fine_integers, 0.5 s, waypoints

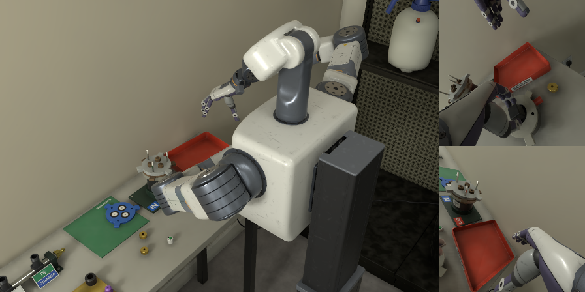R 529 -317 184, 0 0 -100, 90 43 0, 96, tips 15 -12 123, 21 106 124, 4 107 126, -12 107 122, -28 104 102. L 392 -201 58, 0 0 -100, -100 -1 0, 32, tips 15 -24 124, 23 -70 126, 6 -70 125, -10 -42 56, -22 -42 51. Base. Camera -473 859 1227, 52 -60 -61, -76 -65 -1
52916,-31699,18382,-16734,-26583,-57,9600,1503,-1189,12306,2069,10578,12416,369,10651,12552,-1249,10695,12168,-2803,10448,10196,39217,-20058,5759,-22362,22063,-14,3159,1480,-2352,12428,2295,-7010,12552,561,-7013,12518,-1039,-4213,5637,-2204,-4170,5092,0,0,0

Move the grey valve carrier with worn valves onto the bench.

54139,-22199,19185,-16349,-26915,-140,9600,1496,-1210,12340,2059,10586,12378,361,10667,12587,-1289,10643,12126,-2787,10496,10253,40226,-16734,10263,-22031,22475,46,3756,1480,-2053,12428,2395,-7310,12552,662,-7286,12525,-1039,-4014,6237,-2069,-3867,5847,-3,3,1
